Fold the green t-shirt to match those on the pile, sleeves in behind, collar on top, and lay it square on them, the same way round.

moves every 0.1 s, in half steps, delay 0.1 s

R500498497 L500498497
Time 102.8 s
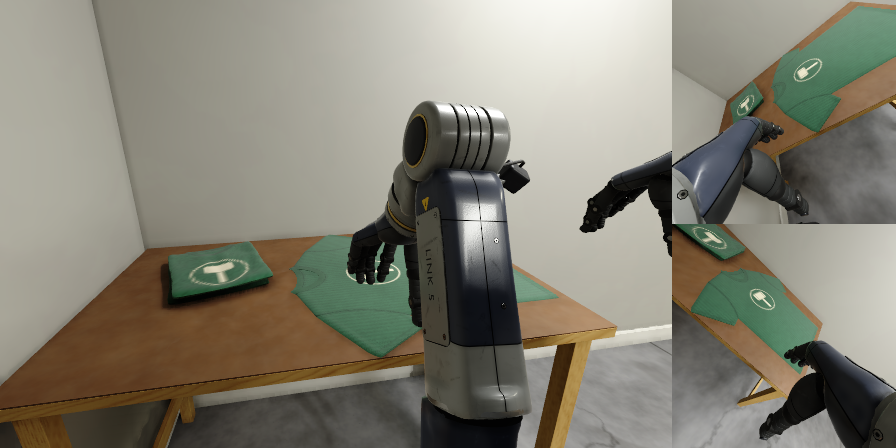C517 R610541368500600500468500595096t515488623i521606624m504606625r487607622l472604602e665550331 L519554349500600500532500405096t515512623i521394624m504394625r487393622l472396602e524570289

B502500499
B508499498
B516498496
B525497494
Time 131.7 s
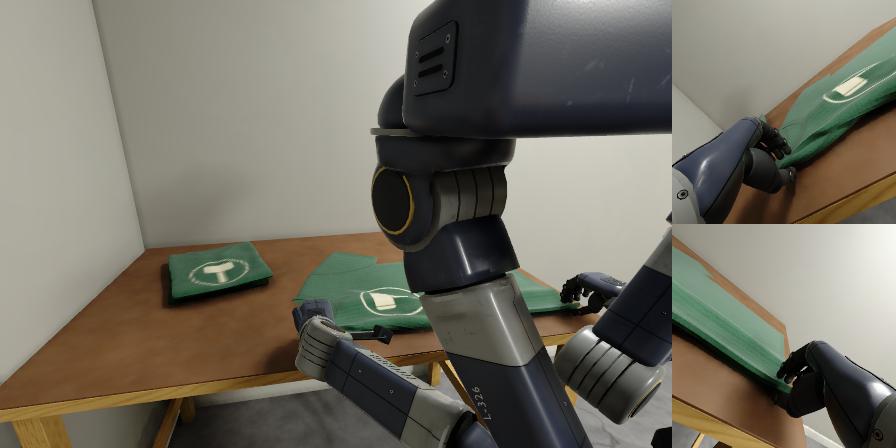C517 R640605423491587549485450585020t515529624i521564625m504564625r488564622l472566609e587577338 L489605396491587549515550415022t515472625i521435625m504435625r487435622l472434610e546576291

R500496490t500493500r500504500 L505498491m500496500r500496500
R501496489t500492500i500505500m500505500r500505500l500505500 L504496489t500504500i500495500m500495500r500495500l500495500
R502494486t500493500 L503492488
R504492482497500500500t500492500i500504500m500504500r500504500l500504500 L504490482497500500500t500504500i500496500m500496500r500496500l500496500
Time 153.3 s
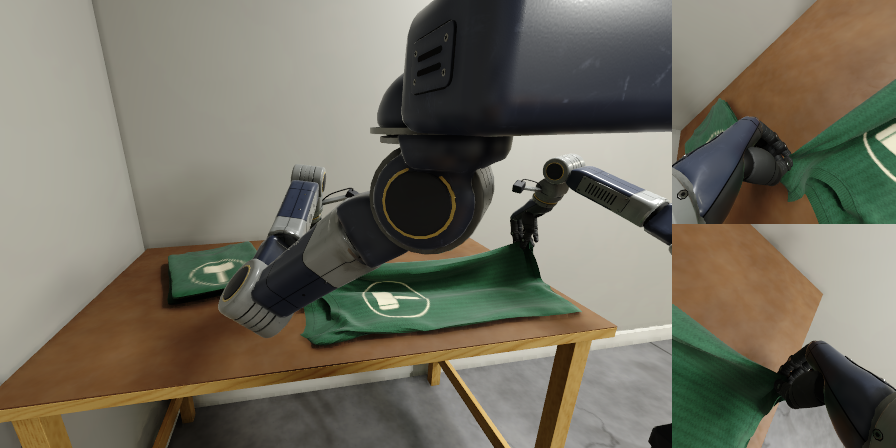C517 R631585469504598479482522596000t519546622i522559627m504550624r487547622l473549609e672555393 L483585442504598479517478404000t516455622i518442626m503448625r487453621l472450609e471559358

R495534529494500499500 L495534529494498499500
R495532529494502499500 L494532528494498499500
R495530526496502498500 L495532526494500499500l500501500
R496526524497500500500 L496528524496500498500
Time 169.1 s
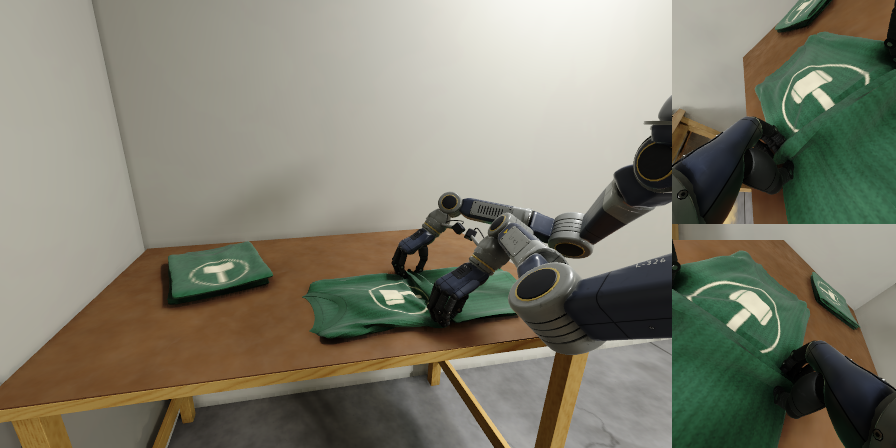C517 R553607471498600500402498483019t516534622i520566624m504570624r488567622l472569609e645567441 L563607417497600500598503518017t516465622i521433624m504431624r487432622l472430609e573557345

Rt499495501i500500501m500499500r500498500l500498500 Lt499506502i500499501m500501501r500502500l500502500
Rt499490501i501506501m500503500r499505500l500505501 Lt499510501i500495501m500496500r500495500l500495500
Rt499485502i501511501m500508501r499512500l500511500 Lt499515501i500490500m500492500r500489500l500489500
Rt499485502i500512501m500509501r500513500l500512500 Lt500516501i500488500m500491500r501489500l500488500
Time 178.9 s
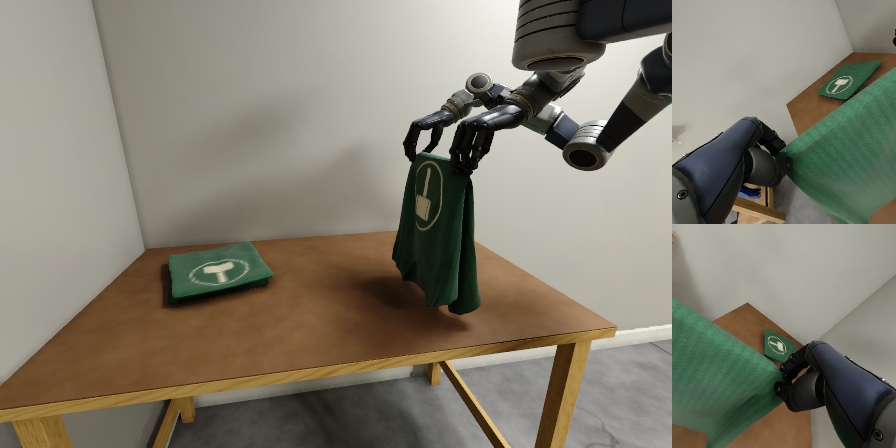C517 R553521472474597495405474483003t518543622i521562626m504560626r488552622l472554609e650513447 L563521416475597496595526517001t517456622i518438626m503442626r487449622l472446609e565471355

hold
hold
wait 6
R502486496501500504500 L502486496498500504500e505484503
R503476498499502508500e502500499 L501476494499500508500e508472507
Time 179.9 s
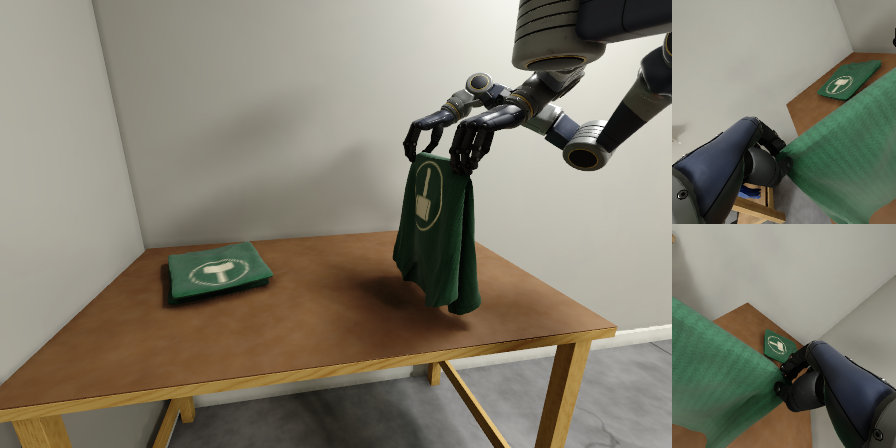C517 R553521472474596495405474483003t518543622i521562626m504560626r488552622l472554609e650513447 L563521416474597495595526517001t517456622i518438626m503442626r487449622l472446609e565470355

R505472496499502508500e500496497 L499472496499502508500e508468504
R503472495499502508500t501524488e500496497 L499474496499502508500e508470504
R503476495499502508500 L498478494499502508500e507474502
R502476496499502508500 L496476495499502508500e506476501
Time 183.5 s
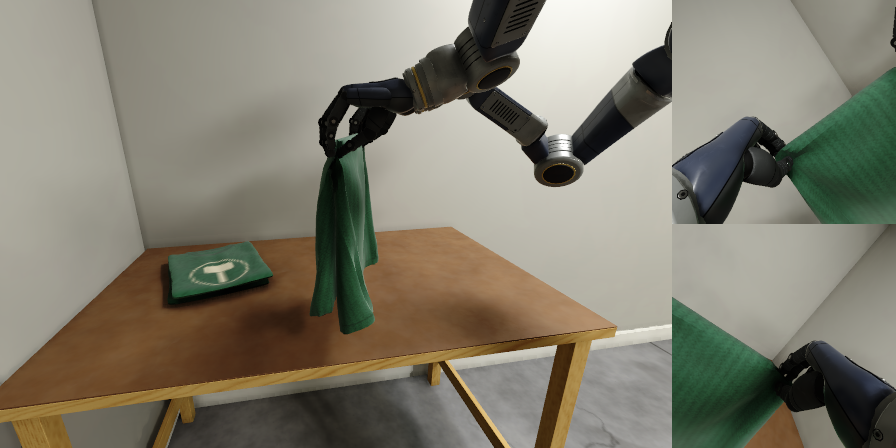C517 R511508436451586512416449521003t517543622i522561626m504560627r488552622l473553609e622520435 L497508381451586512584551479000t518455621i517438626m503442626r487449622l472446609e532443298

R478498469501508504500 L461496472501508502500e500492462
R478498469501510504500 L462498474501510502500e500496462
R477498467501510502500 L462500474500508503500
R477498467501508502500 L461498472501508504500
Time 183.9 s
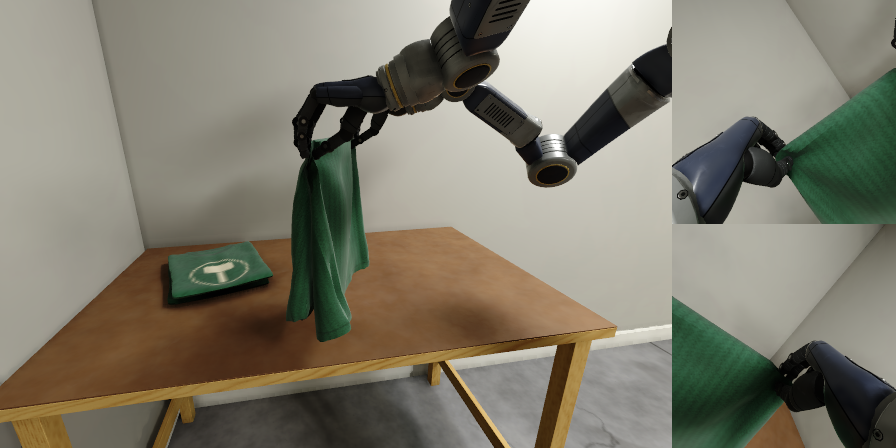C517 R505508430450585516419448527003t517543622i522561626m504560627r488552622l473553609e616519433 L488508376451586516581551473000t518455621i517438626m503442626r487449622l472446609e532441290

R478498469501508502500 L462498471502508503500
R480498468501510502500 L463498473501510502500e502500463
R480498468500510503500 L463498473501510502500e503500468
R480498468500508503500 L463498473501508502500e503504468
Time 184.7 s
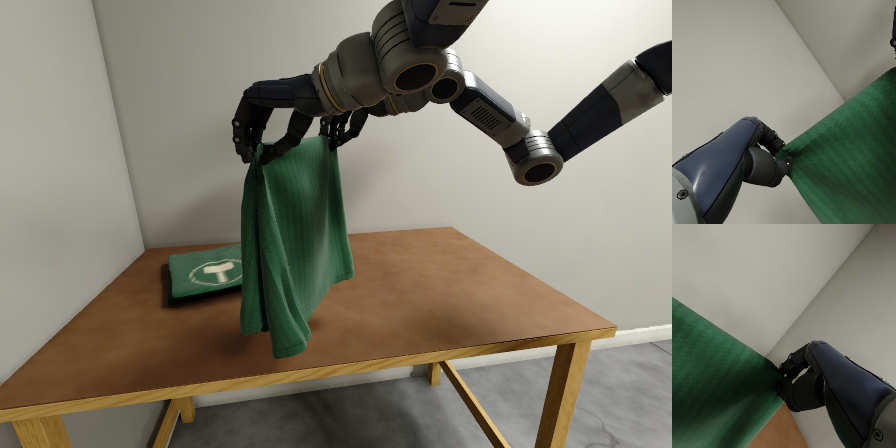C517 R495508416451584524424446537003t516543622i523561626m504561627r488552622l473553609e602516424 L471508365451584523576554463000t518455621i517438626m503443626r487449622l472446609e533443275

R491498479 L481498482e500518480
R499498493
R504498502500502503500
hold
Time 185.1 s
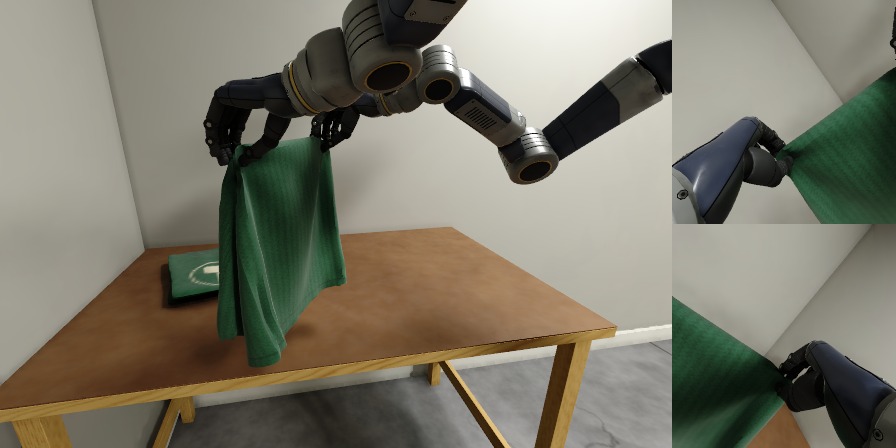C517 R492508413452584525426445539003t516543622i523561626m504561627r488552622l473553609e599516423 L466508362452584525574554461000t518455621i517438626m503443626r487449622l472446609e534445272

R506498501500500500500
L503498500
R502498499
hold
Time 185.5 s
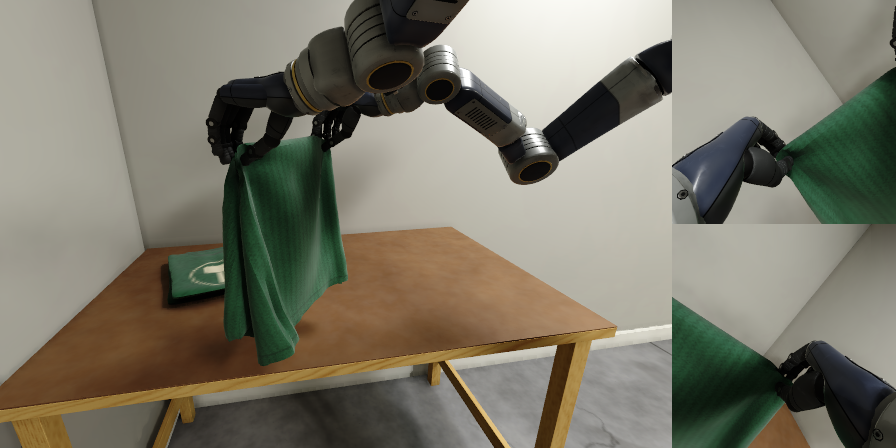C517 R492508413452584526426445539003t516543622i523561626m504561627r488552622l473553609e599516423 L467508363452584525574554461000t518455621i517438626m503443626r487449622l472446609e534445272

hold
R504498502 L504496502
R505498503 L504496505
hold
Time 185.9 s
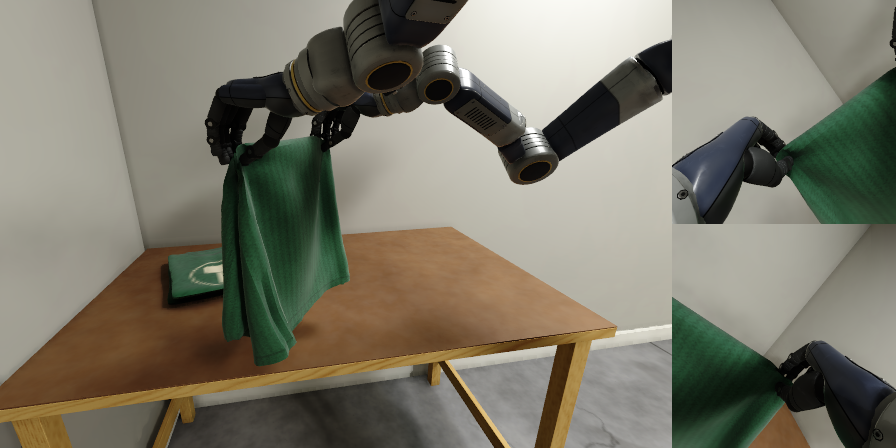C517 R492508413452584526426445539003t516543622i523561626m504561627r488552622l473553609e599516423 L467508363452584525574554461000t518455621i517438626m503443626r487449622l472446609e534445272

hold
hold
hold
hold
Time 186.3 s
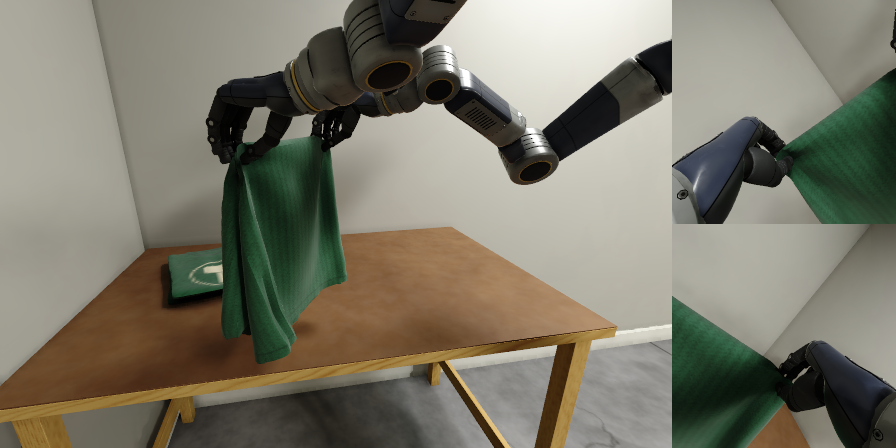C517 R492508413452584526426445539003t516543622i523561626m504561627r488552622l473553609e600516423 L467508363452584525574554461000t518455621i517438626m503443626r487449622l472446609e534445272

hold
hold
hold
hold
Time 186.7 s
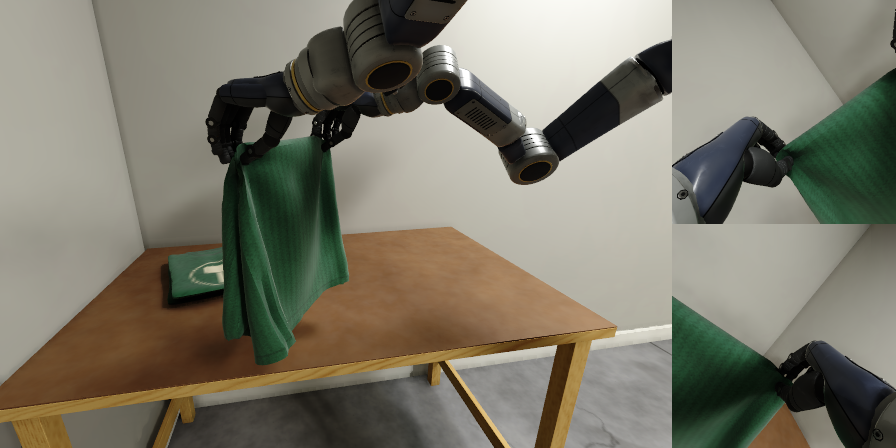C517 R492508413452584526426445539003t516543622i523561626m504561627r488552622l473553609e600516423 L467508363452584525574554461000t518455621i517438626m503443626r487449622l472446609e534445272

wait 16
Le496514495
Le493534485
Le492548481
Le495544484
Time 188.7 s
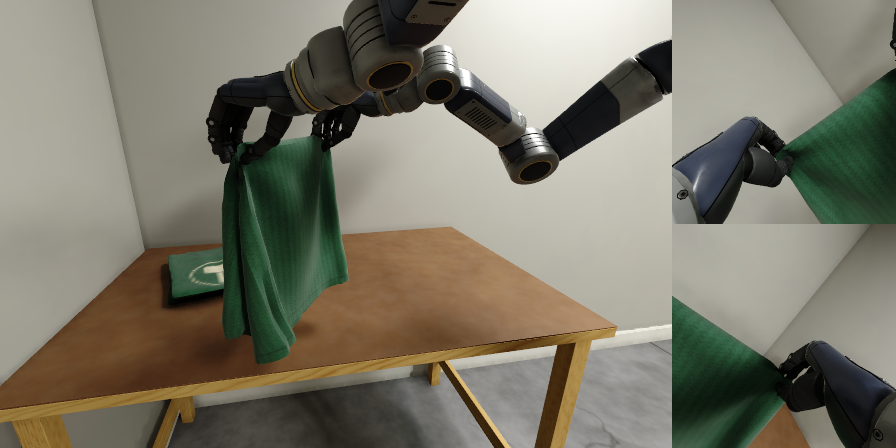C517 R492508413452584526426445539003t516543622i523561626m504561627r488552622l473553609e600516423 L467508363452584525575554461000t518455621i517438626m503443626r487449622l472446609e533450269

hold
L503498500501500502500
hold
hold
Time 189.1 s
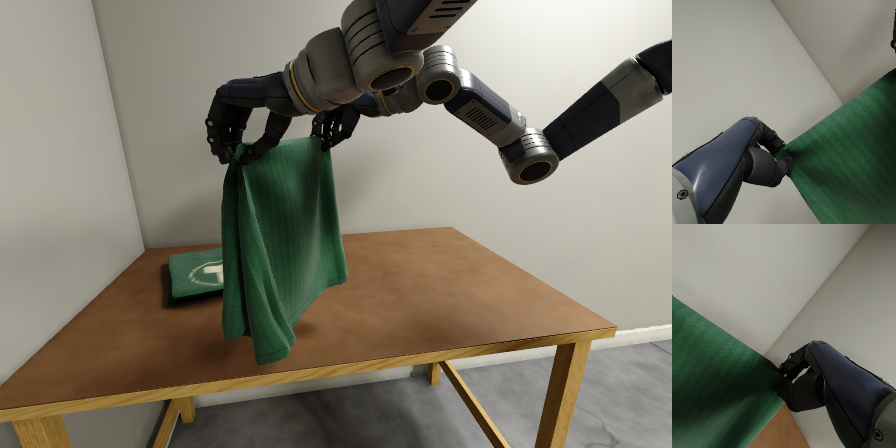C517 R492508413452584526426445539003t516543622i523561626m504561627r488552622l473553609e600516423 L466508363452584525574555461000t518455621i517438626m503443626r487449622l472446609e532454268

hold
hold
B503502498
B507504495
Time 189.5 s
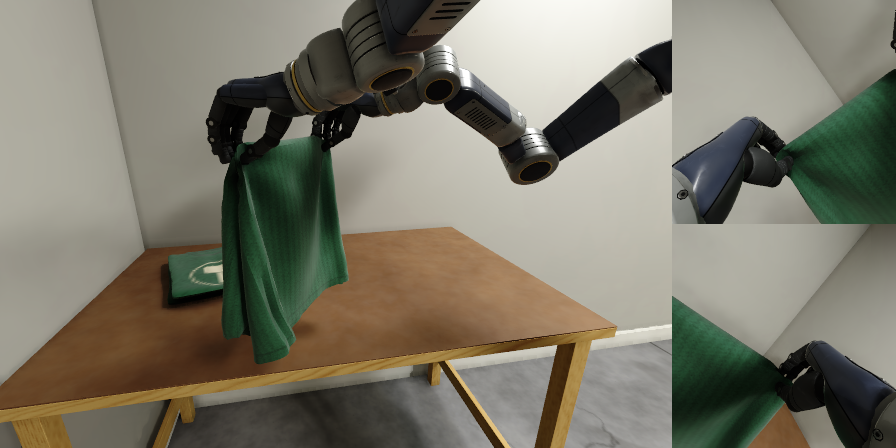C517 R492508413452584526426445539003t516543622i523561626m504561627r488552622l473553609e599516423 L467508363452584525574555461000t518455621i517438626m503443626r487449622l472446609e532454268

B512507492
B517511489
B523514485
L498500497 B528516482
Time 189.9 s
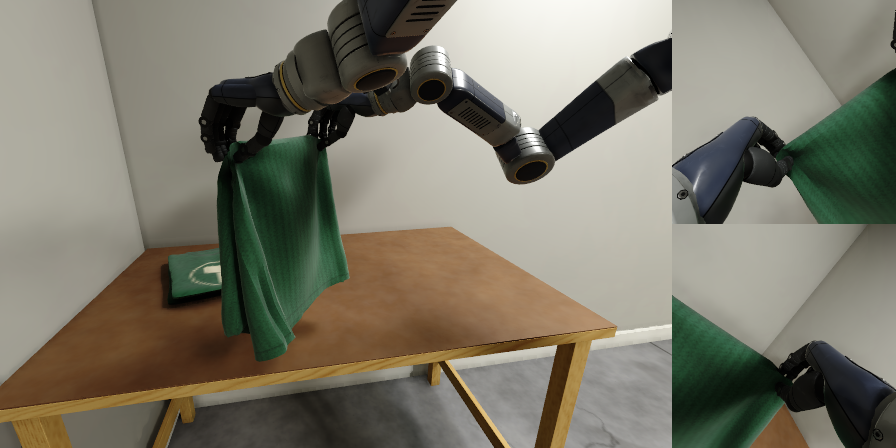C517 R488507417452584527427445541003t516543622i522561626m504561627r488552622l473553609e594516423 L461507367452584527573555459000t518455621i517438626m503443626r487449622l472446609e521454271

B532518479
R503500500t503525488 B535521476
B539523474
R504498499 B543525472
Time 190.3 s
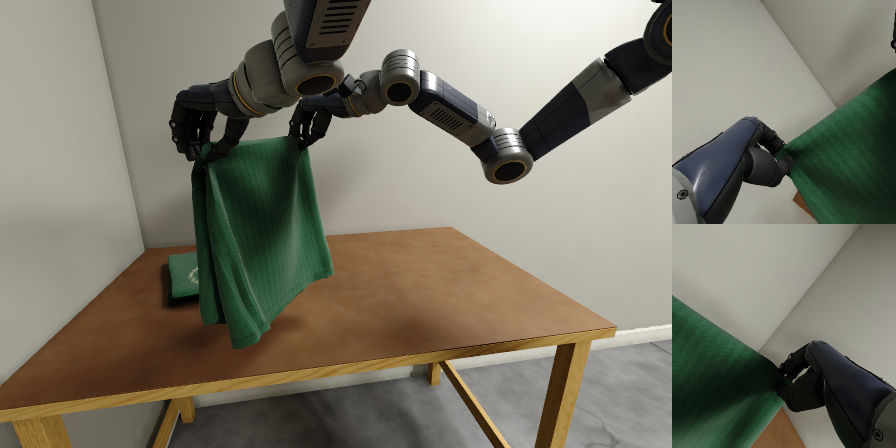C517 R477508425454584530430445546003t515543622i522561626m504561627r488552622l473553609e583516424 L447508378454584530570555454000t518455621i517438626m503443626r487449622l472446609e500454278

B546526469
Rm501486494r500499500 B548528467
B551529466
Rt504525487 B553530465
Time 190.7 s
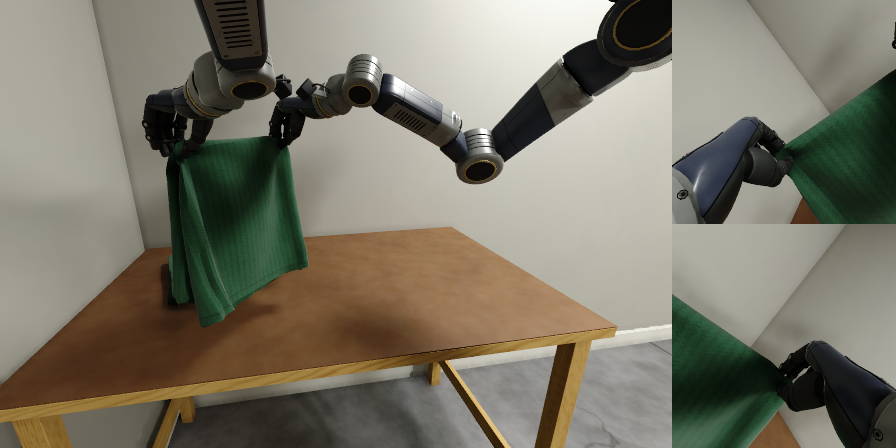C517 R463508438457584534435445552003t515543622i522561626m504561627r488552622l473553609e568516427 L428508394457584534566555448000t518455621i517438626m503443625r487449622l472446609e471454290

B554531465
B554532464
B555531463
B555531464
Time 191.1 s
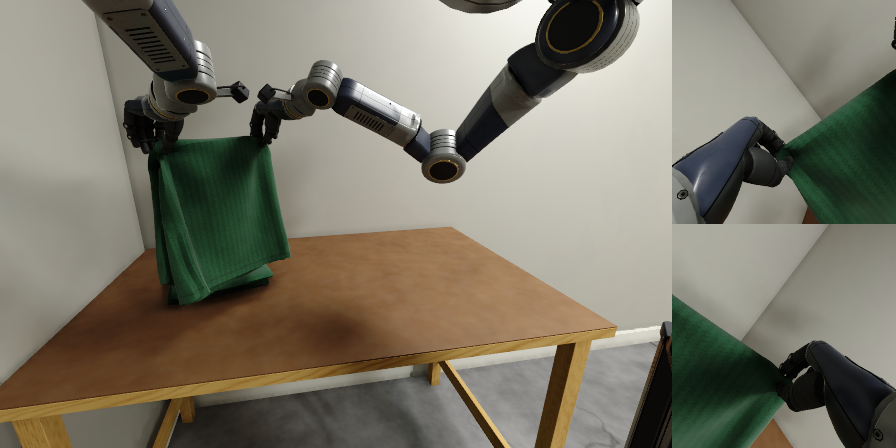C517 R449508454462584539441445559003t515543622i523561626m504561627r488552622l473553609e552516433 L409508414461584539559555441000t519455621i517438626m503443625r487449622l472446609e440454306

B554531465
B552530465
B551529466
B549528468
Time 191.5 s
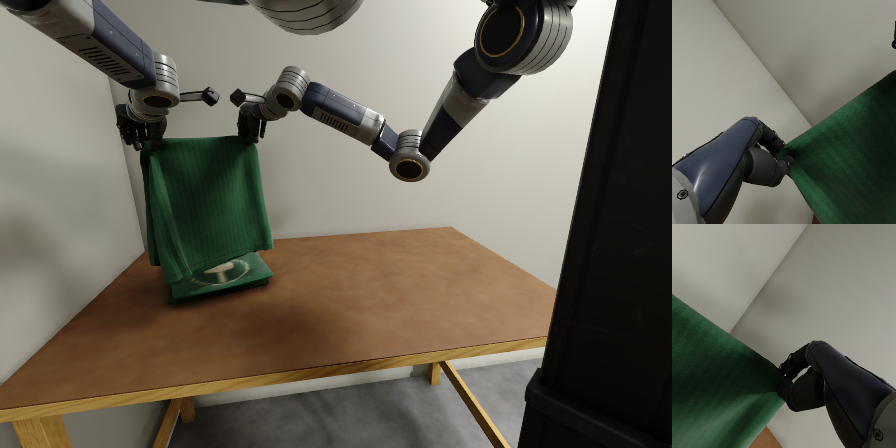C517 R436508472466584543447445565003t514543622i523561626m504561627r487552622l473553609e537516439 L392508437466584543553555435000t519455621i517438626m503443625r487449622l472446609e412454326

B546527469
B542525471
L506496498 B539523474
B536520477
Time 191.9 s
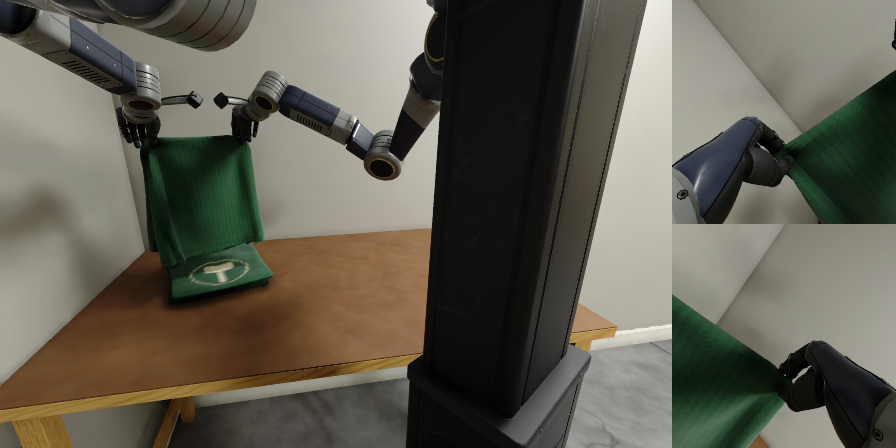C517 R427508488470584546454445570003t514543622i523560626m504561627r487552622l473553609e525516446 L380508457470584546546555430000t519455621i517438626m503443625r487449622l472446609e390453344

B532518479
B527516482
B522513485
B517510488
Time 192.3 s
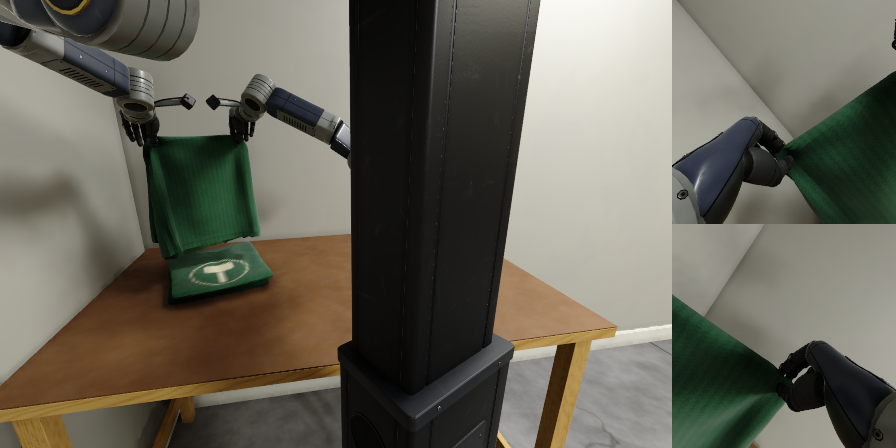C517 R422508500473584547458445573003t514543622i523560626m504561627r487552622l473553609e518516451 L373508471473584547542554427000t519455621i517438626m503443625r487449622l472446609e377453356

B512508492
B507505495
hold
hold
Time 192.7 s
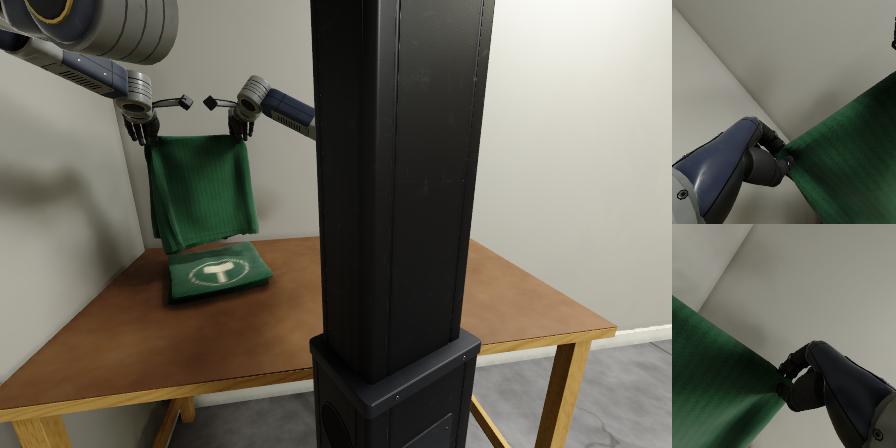C517 R420508504474584548460445573003t514543622i523560626m504561627r487552622l473553609e515516452 L371508476474584548540555427000t519455621i517438626m503443625r487449622l472446609e373453360

hold
hold
hold
hold
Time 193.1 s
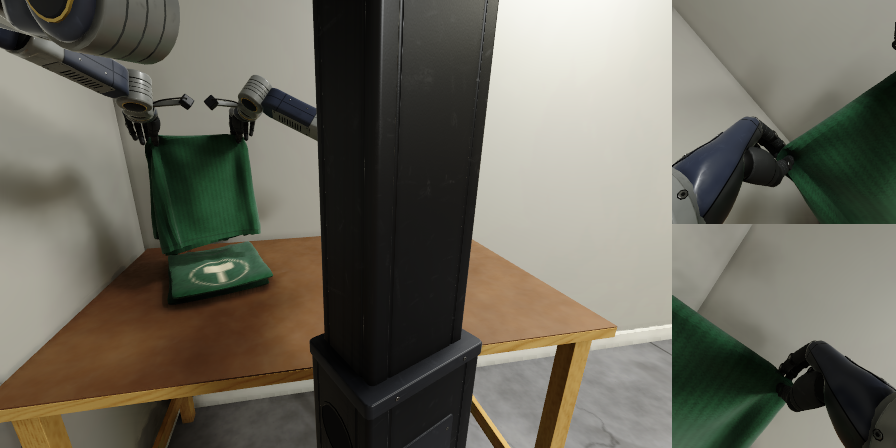C517 R421508503474584548460445573003t514543622i523560626m504561627r487552622l473553609e515516452 L372507476474584548540555427000t519455621i517438626m503443625r487449622l472446609e374454360

hold
hold
hold
hold
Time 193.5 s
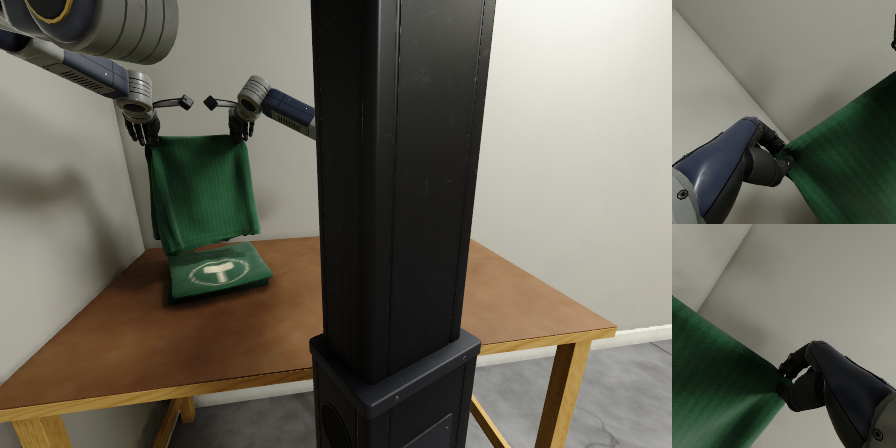C517 R421508504474584548460445573003t514543622i523560626m504561627r487552622l473553609e515516452 L371508476474584548540555427000t519455621i517438626m503443625r487449622l472446609e374454360

hold
hold
hold
hold
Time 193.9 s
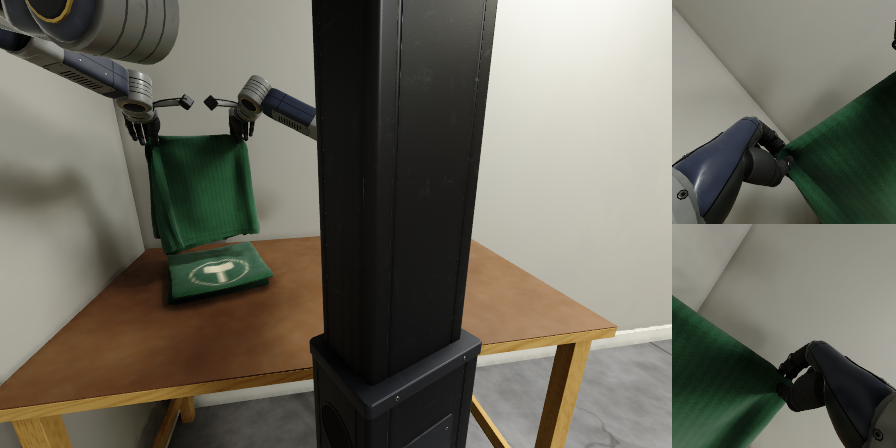C517 R421508504474584548460445573003t514543622i523560626m504561627r487552622l473553609e515516452 L371508476474584548540555427000t519455621i517438626m503443625r487449622l472446609e374454360

hold
hold
hold
hold
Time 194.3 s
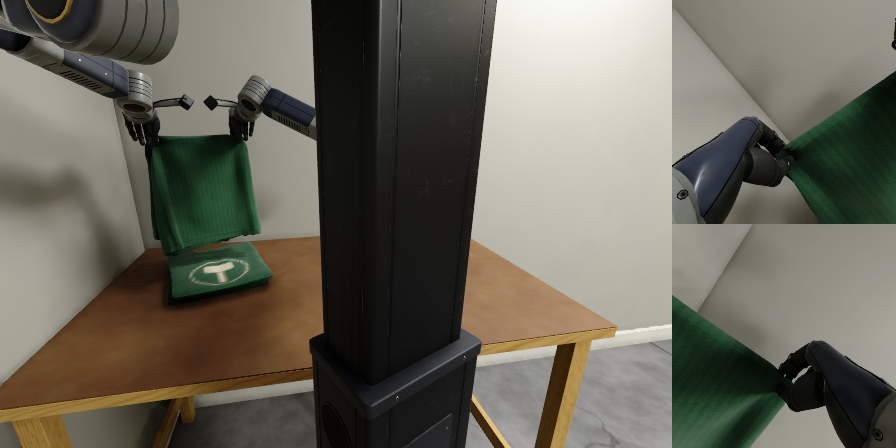C517 R421508504474584548460445573003t514543622i523560626m504561627r487552622l473553609e515516452 L371508476474584548540555427000t519455621i517438626m503443625r487449622l472446609e374454360

hold
hold
hold
hold
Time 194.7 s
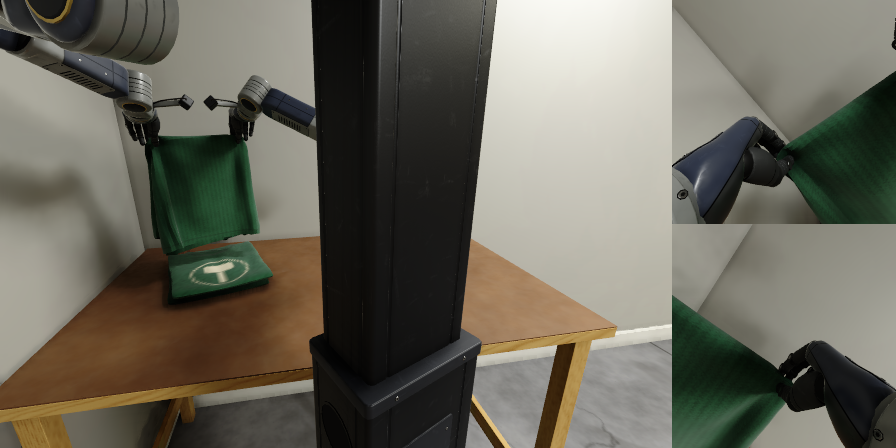C517 R421508504474584548460445573003t514543622i523560626m504561627r487552622l473553609e515516452 L371508476474584548540555427000t519455621i517438626m503443625r487449622l472446609e374454360

hold
hold
hold
hold
R501498504 L499498506
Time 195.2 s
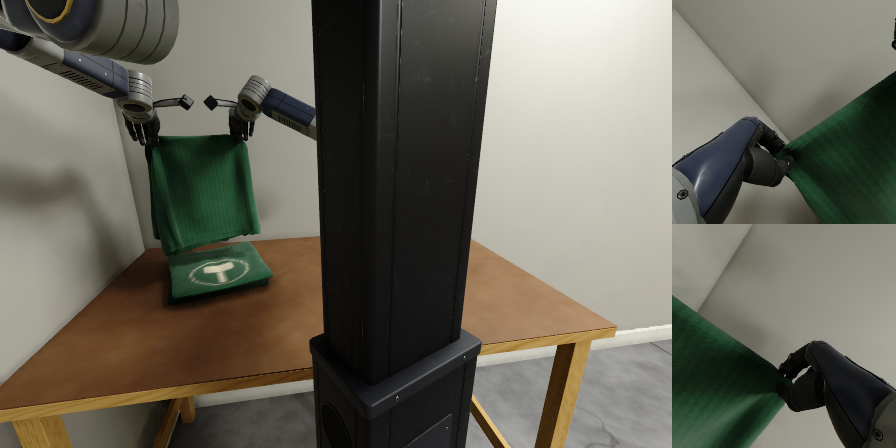C517 R421508504474584548460445573003t514543622i523560626m504561627r487552622l473553609e515516452 L371508476474584548540555427000t519455621i517438626m503443625r487449622l472446609e374454360

R497498512501500502500 L495498514501500502500
R496498518 L495498519
R494498522503502500500 L494498522504502502500
R491498525504502502500 L491498525
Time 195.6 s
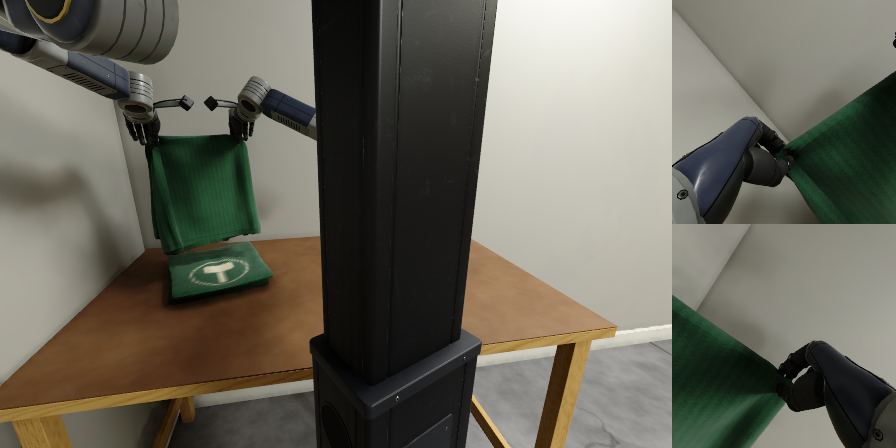C517 R420508507474583549460445573003t514543622i523560626m504561627r487552622l473553609e514515453 L370508480473583549540555427000t519455621i517438626m503443625r487449622l472446609e374456363

R490498526 L490498526503500500500
R488500530502500503500 L488500530504500502500e510510533
R484500535504500502500 L484500535e511512534
R482500539504500502500 L481500538502500503500e511516534
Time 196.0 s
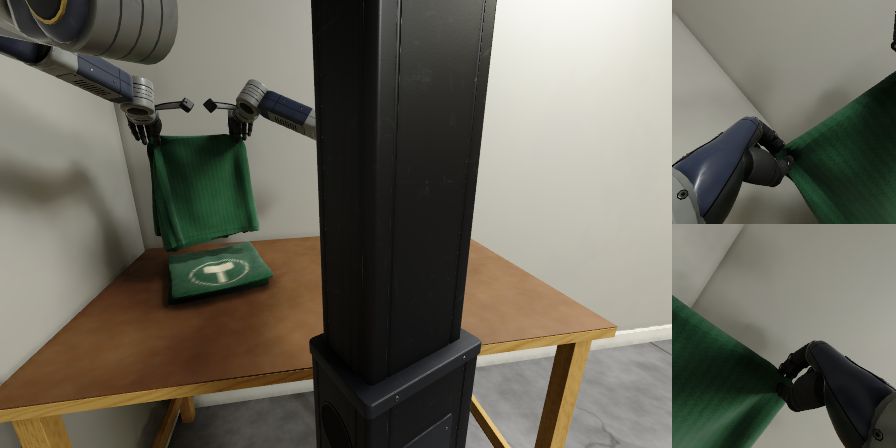C517 R416508514473582551461443572003t514543622i523560626m504561627r487552622l473553609e512512454 L367508487473582551539558428000t519455621i517438626m503443625r487449622l472446609e376458368

R481502540 L480500539504500502500e514516537
R480502539502500503500 L480502539504500502500e514522535
R480502539504500502500 L480502539e517522538
R480500536504500502500 L480502536504500502500e518522539
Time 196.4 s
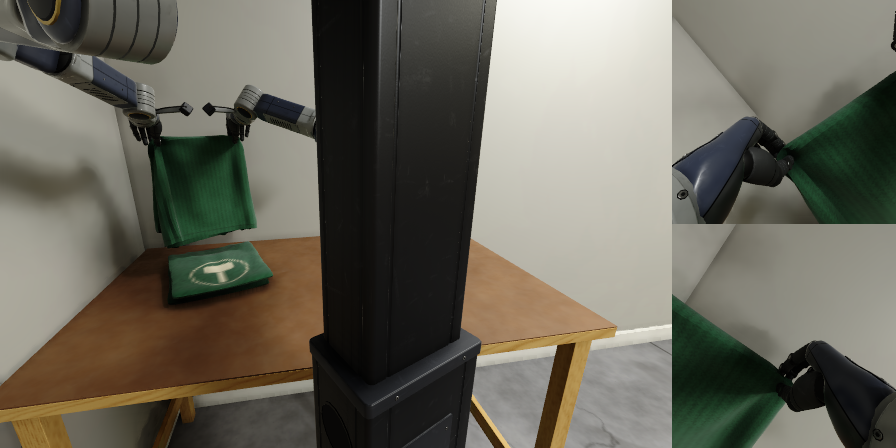C517 R411509523472581552462441571003t514543622i523560626m504561628r487552622l473553609e508507456 L362509496472581552538559429000t519455621i517438626m503443625r487449622l472446609e379461376

R483502534504500502500 L481502535
R485504530504500502500 L483502531504498502500
R487502525502500503500 L487502525504498502500
R490504523502500503500 L489504521504500502500
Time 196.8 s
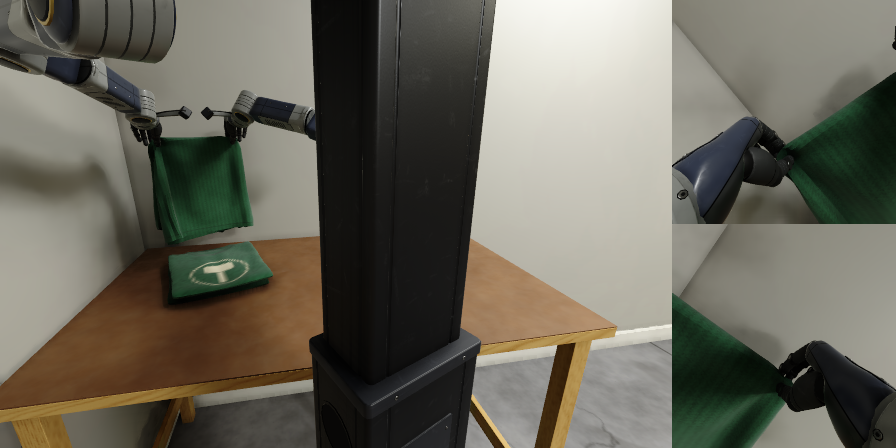C517 R407510531471579554462439570003t514543622i523560626m504561628r487552622l473553609e504503457 L357510504471579554538561431000t519455621i517438626m503443625r487449622l472446609e382465382

R490504520504500502500 L490504520
R492506519504500502500 L492506519504500502500
R494510518504500502500 L491508517
R494510515 L493512513502500503500
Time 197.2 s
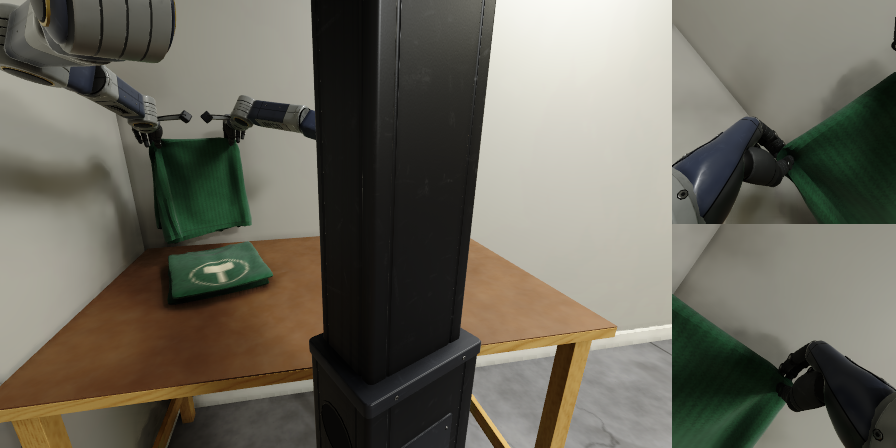C517 R404512536470578555463437568003t514543622i523560626m504561628r487552622l473553609e500501456 L355512509470578556537563432000t519455621i517438626m503443625r487449622l472446609e386470387

R494510512502500503500 L494510512502500503500
R498512507 L496512508
R500514503 L498512504503500500500
R503516500 L503516500
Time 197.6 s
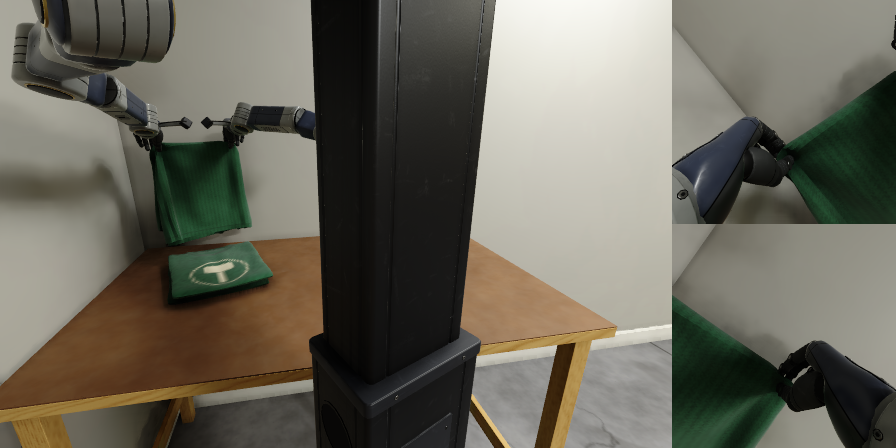C517 R402515539469577557463436567003t514543622i523560626m504561628r487552622l473553609e498500456 L353515512469577556536564432000t519455621i517438626m503443625r487449622l472446609e388474389

R504516499 L503518498
R503520498 L502518496
R503522498 L502520496
R505524496 L503524495
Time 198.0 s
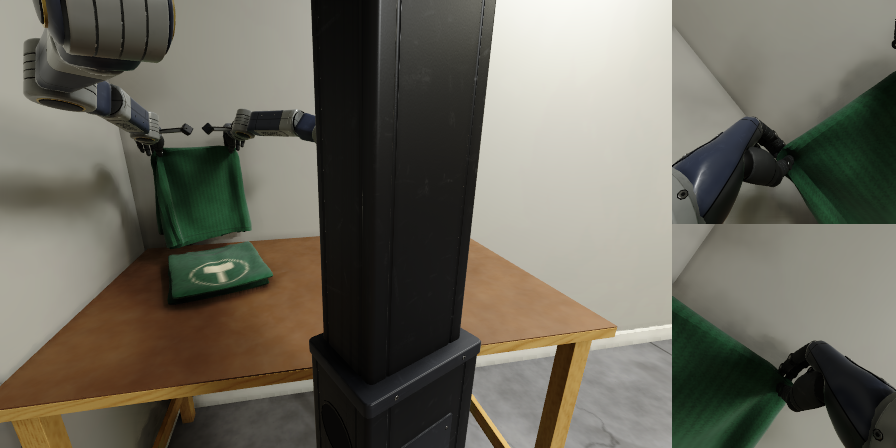C517 R402520540469577557463436567003t514543622i523560626m504561628r487552622l473553609e498501455 L353519512470576557536564433000t519455621i517438626m503443625r487449622l472446609e389479390

R502522496 L505522496e514518512
R502512496 L503514498e514510515
R505502496 Le510506510
hold
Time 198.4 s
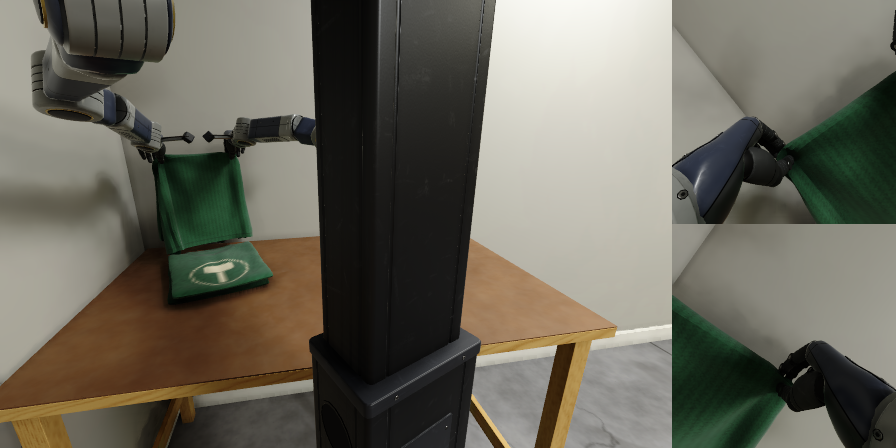C517 R402524539469577557463436567003t514543622i523560626m504561628r487552622l473553609e498502454 L352524513469576557536565433000t519455621i517438626m503443625r487449622l472446609e391482390

hold
hold
hold
R503496498 L503496495
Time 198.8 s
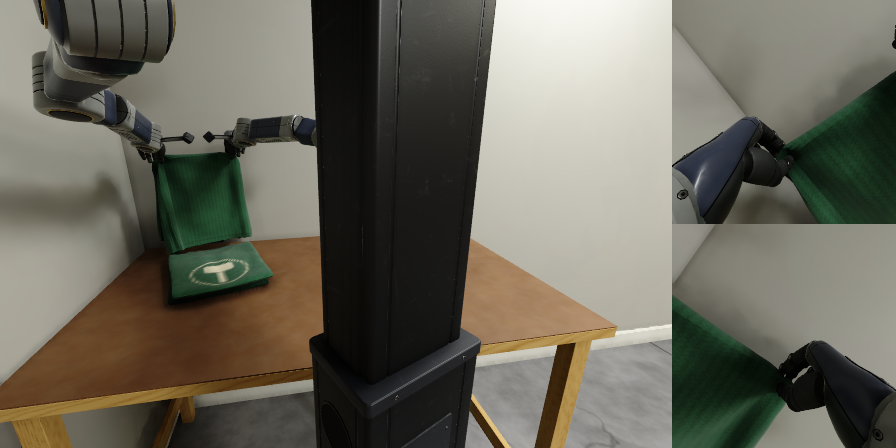C517 R402524539469577557463436567003t514543622i523560626m504561628r487552622l473553609e498502454 L353524512469576557536565433000t519455621i517438626m503443625r487449622l472446609e390482390

L503494495
R505496496
hold
hold
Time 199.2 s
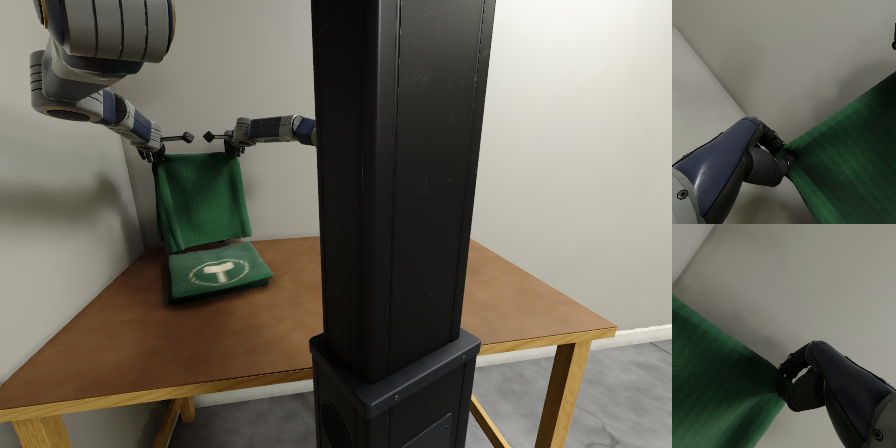C517 R402524539469577557463436567003t514543622i523560626m504561628r487552622l473553609e498502454 L353523512470576557536565433000t519455621i517438626m503443625r487449622l472446609e390481390

hold
R503496498
hold
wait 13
R509500488 L506500488
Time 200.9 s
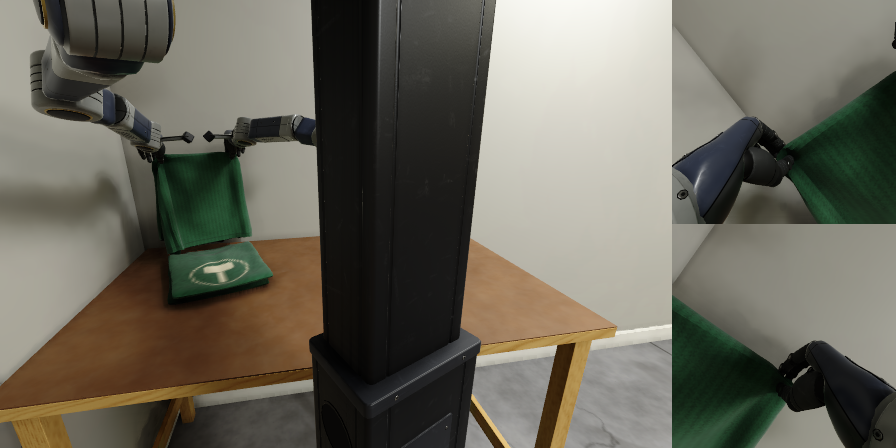C517 R402523539469577557463436567003t514543622i523560626m504561628r487552622l473553609e498502454 L353523512469576557536565433000t519455621i517438626m503443625r487449622l472446609e390481390

R511504479 L511504479
R513506475 L513506475
R514506476 L512506473
R515508473e516514500 L513506472
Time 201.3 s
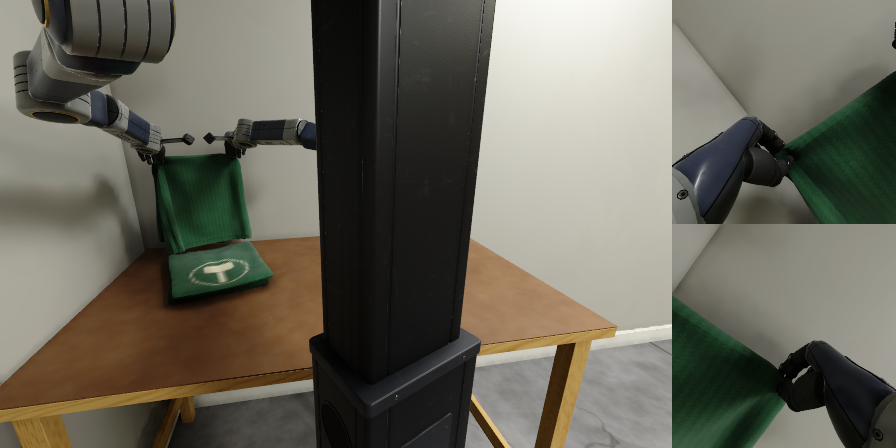C517 R404525535469576557464436567003t514543622i523560626m504561628r487552622l473553609e502507453 L354525508469576557536565433000t519455621i517438626m503443625r487449622l472446609e386483385

R515510473 L515508473
R516510475 L515510473
R516510472 L516512472
R518510471 L517512469
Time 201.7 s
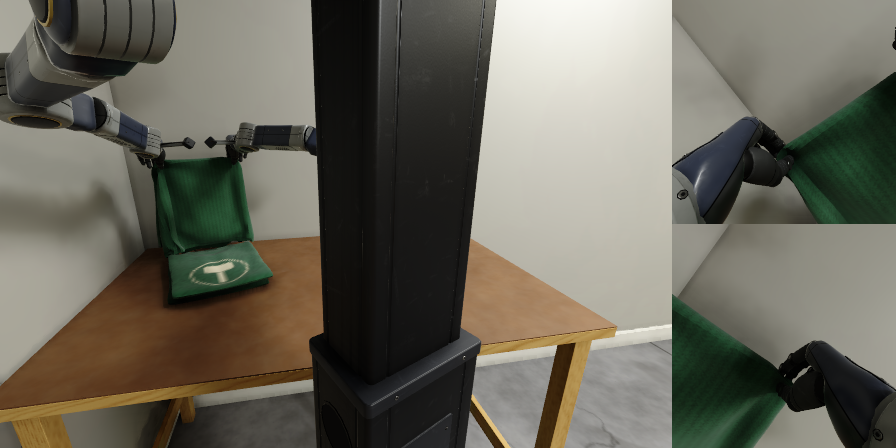C517 R407528530469577557464436567003t514543622i523560626m504561628r487552622l473553609e506512452 L357528502469576557536565433000t519455621i517438626m503443625r487449622l472446609e383485379

R517514469 L518512468
R518516468 L518514468e491506482
R520516467 L518516468499500498500e492506483
R520518467499500498500 L520518467e493512478
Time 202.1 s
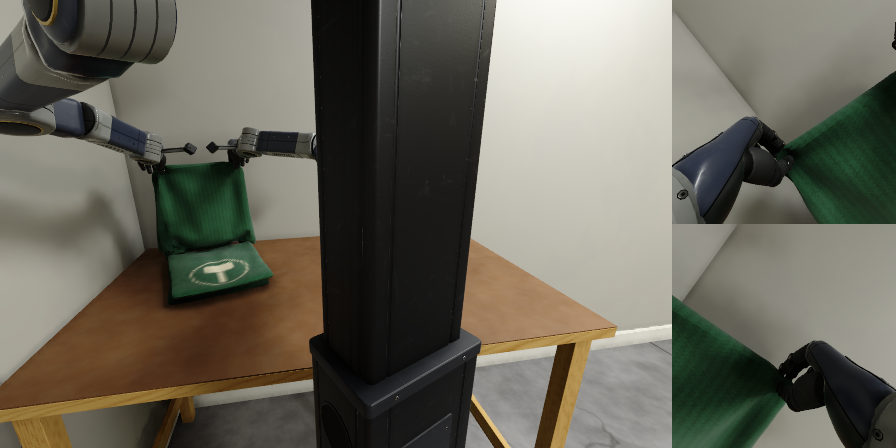C517 R411531523469576557464436567003t514543622i523560626m504561628r487552622l473553609e511517449 L361531496470577557537564433000t519455621i517438626m503443625r487449622l472446609e380487373

R520520467 L521520466
R520520467 L519520465497500500500
R520522467 L520520467
R520522467497500500500 L520522467
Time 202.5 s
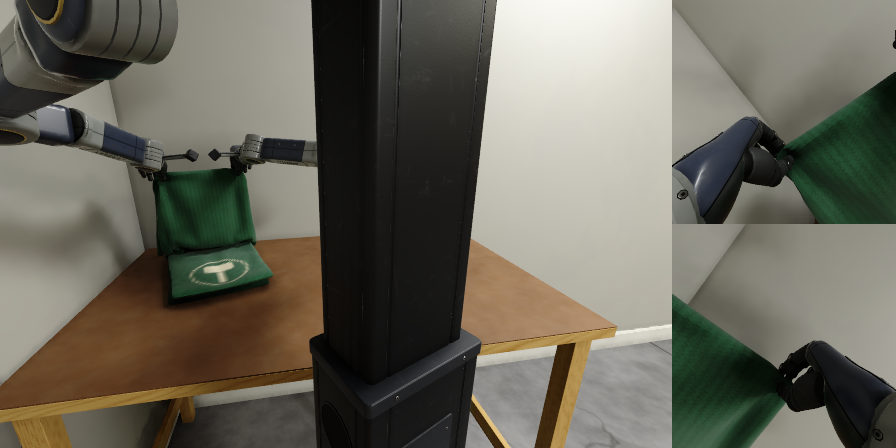C517 R414536516470577556463436568003t514543622i523560626m504561628r487552622l473553609e516523445 L365536488470577556537563432000t519455621i517438626m503443625r487449622l472446609e378490367

R518522468 L518522468
R518522471 L517522469e499514483
R518522471 L518522471499500498500e499512483
R519522470 L518522471e501516482
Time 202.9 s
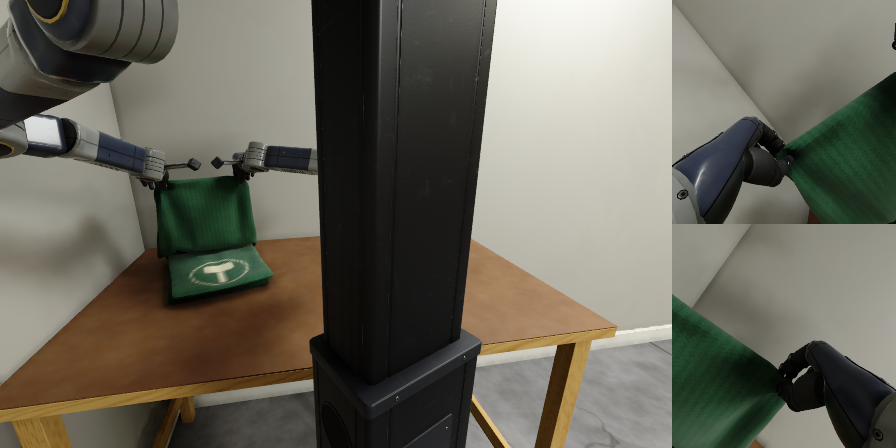C517 R418541509470578555463437568003t514543622i523560626m504561628r487552622l473553609e519528440 L368541482470578555537563432000t519455621i517438626m503443625r487449622l472446609e378494362

R519524470 L519524470
R517526469499502498500 L517524469
R515526470e513512487 L518526471
R516526472 L516526472497500500500
